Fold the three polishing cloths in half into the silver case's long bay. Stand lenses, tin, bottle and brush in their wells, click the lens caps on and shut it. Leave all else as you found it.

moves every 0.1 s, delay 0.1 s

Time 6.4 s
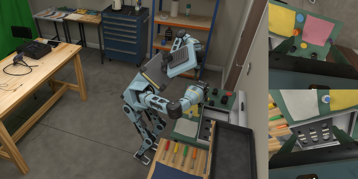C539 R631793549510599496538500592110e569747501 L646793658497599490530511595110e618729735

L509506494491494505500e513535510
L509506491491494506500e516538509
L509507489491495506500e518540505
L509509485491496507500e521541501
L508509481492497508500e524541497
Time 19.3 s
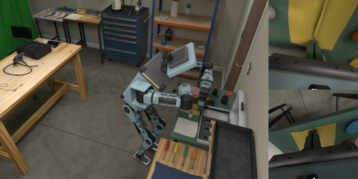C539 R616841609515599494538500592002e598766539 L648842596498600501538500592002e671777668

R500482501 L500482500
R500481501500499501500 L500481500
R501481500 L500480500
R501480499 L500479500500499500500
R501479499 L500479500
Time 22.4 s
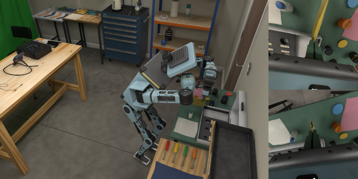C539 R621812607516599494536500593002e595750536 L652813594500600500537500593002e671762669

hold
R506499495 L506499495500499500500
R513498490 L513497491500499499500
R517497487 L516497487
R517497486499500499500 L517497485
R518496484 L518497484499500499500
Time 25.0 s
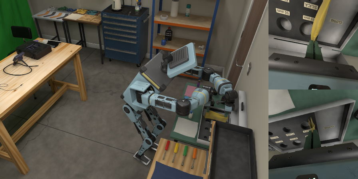C539 R656817565522597492535500594002e588758518 L688818553506600497535500594002e660766628

R499500500
hold
hold
hold
hold
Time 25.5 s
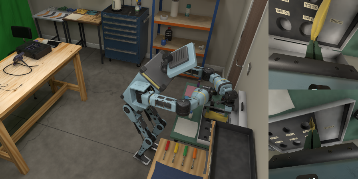C539 R656817565523597492535500594002e587758517 L688818553507600497535500594002e661766628

hold
hold
R502503503 L502503503
R503506507 L503506507
R504508510 L504509509
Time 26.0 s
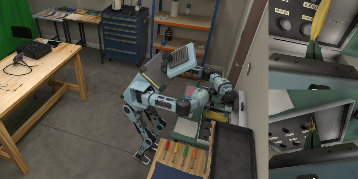C539 R656818565523597492535500594002e588759518 L688819554507600497535500594002e661766628

R504509510 L505509510
R505510511 L505510511e506501510
R505510512 L505511512
R505511513 L505511513
R505511514 L505511514
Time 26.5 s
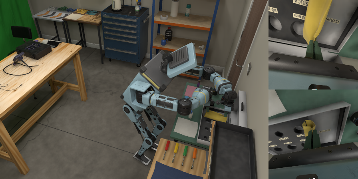C539 R659823571522597492535500594002e591762523 L691824559507600497535500594002e664768634

R505512514 L505512514
R505512514 L506512514
R505512515e508504516 L506511514
R506511514 L506511514
R506511514 L506511514
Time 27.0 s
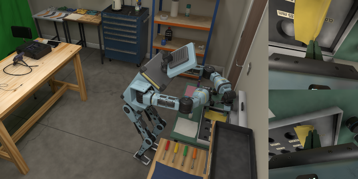C539 R662829579522597491535500594002e595765530 L693830567507600497535500594002e667771641

R505512514 L505513514
R505510513 L505510513
R504510513 L505510513
R504510512 L505510512
R504509512 L504509511
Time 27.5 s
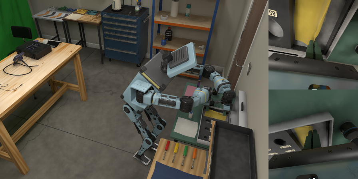C539 R664835586522597491535500594002e598769537 L696836574506600497535500594002e669773648

R504508510 L504508510
R503507508 L503507508
R502504505 L502505505
hold
hold
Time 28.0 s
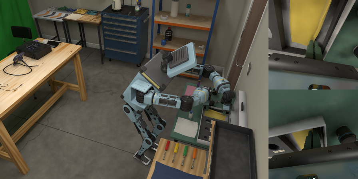C539 R666839590523597491535500594002e599772542 L698840578506600497535500594002e670776652

hold
R500499500500500500518 L500499500500500500518
hold
L500499500
R500499500 L500498500
R500495501 L500494501
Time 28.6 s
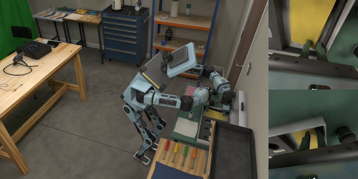C539 R666838590523597491535500594020e599772542 L698839578506600497535500594020e670775652

R500489502 L501489502
R500482502 L501482501
R500477500500500501510e499485499 L500476500500500500510
R498472498e499481498 L498471499
R495469496500500500524 L494470497500500500516
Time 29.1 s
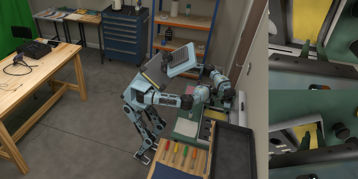C539 R666831591522597492535500594021e599768542 L698832579506600497535500594028e670772653

R488469493 L487469494e500482495
R480471490 L480472490e498482495
R474478487 L474478488
R474485488 L473485487
R482495492 L482495493
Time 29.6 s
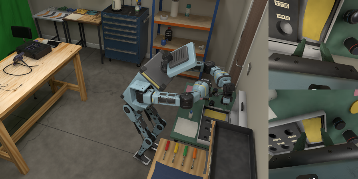C539 R658815587523597492535500594045e596758534 L690816575507600497535501594044e669764652

hold
L500500500
hold
hold
hold
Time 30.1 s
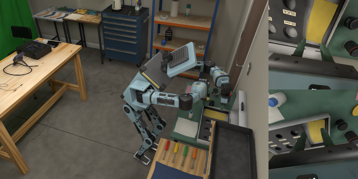C539 R654814585522597492535500594045e594757530 L686815573506600497535500594044e669763650

R491499494 L491499494
R483497488500500501500 L482497488501500501500
R477496483501500501500 L476497484
R474497482501501502500 L475497483501500501500
R472498482e484495475 L472498482501500502500
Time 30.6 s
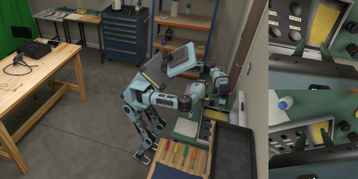C539 R646813580521597492535500594045e589756521 L678814568506600498535500594044e667763644

R470498482500500502500e482494475 L470498481e493495481
R468499481501500502500e480496475 L469499480500500502500
R467499480501500502500 L467498480500500502500
R465500479501500502500 L465501480501500502500
R464501479500500502500 L463501479501501502500
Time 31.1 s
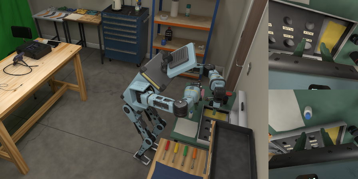C539 R631813571519598493535500594045e580754509 L663814558502600499535500594044e664762636

R461505478500501503500 L461505477501501502500
R459508477501501503500 L460508477501501502500e484502473
R460511478501501502500 L460512478e483503473
R462513481501501502500 L462513480500501502500e484506476
R467515485 L467516484500501502500
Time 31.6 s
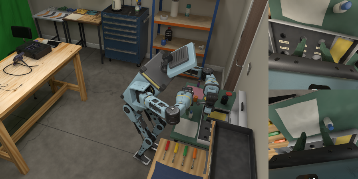C539 R610815559515599494536500593045e565756495 L643816546499600501537499593044e657763622

R473517489500501502500 L474517488500501502500
R480522493500501502500 L480522492
R485527496e492515494 L485527495
R490531498e496516496 L490531498
R494531500e501517500 L495531499
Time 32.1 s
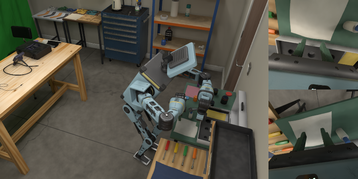C539 R596828553512599495538500593045e555765488 L628829540497600501538500593044e651772613

R498528501 L498529500
R500524500 L500525500
R500515500 L500515500
hold
hold
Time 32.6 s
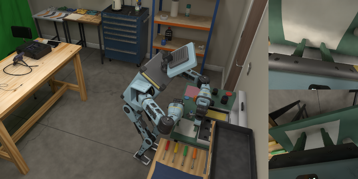C539 R595840553512599495538500593045e555771488 L628841540497600501538500593044e650777613

hold
R500500499 L500500500
R500501498 L500502499
R500502498 L499503498
R500503499 L499504499
R500503500 L500503500
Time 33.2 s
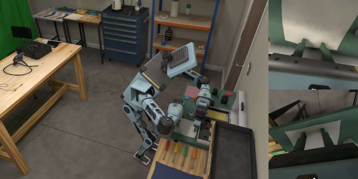C539 R595840553512599495538500593045e555771488 L627842539497600501538500593044e649778613

R501503500 L501503500
R501502500 L500503500
R500502500 L500504500
R500502500 L499504500
R500503500
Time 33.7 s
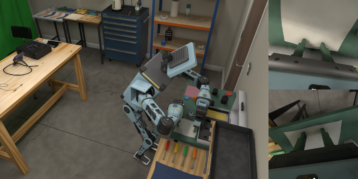C539 R595842553512599495538500593045e555772488 L627843539497600501538500593044e649778613

hold
hold
R500501500501501500495 L500503500500500501495
hold
R500502500500500500500
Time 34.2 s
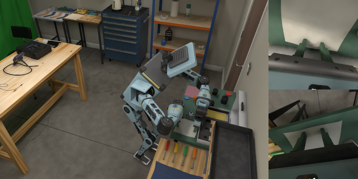C539 R595842553512599495538500592041e555773488 L627843539497600501538500593040e649778613

R501502500
R501502500500500500495 L500503500500500500496
hold
R500502500501500500496 L499503500500501500495
hold
